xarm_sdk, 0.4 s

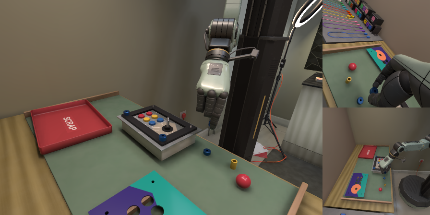R 417 471 928, -1 0 -100, 60 80 -1, 7, tips 19 37 149, 21 73 150, 8 54 76, -14 51 68. Base. Camera 688 860 1166, -26 -87 -41, -96 27 3
arm.set_servo_cartesian([417.2, 471.1, 927.9, -179.7, -0.1, 143.3])
arm.set_gripper_position(52)
arm.move_thumb(19.4, 37.5, 148.8)
arm.move_index(21.0, 72.8, 150.4)
arm.move_middle(8.4, 54.4, 75.9)
arm.move_ring(-13.7, 51.3, 68.0)
base.move(0.0, 0.0, 0.0)

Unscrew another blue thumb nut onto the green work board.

arm.set_servo_cartesian([404.6, 500.6, 869.9, -180.0, -0.1, 123.4])
arm.set_gripper_position(0)
arm.move_thumb(20.5, 48.1, 146.3)
arm.move_index(22.3, 62.6, 147.4)
arm.move_middle(8.3, 54.4, 75.8)
arm.move_ring(-13.7, 51.3, 68.5)
base.move(-0.3, 0.0, 0.0)
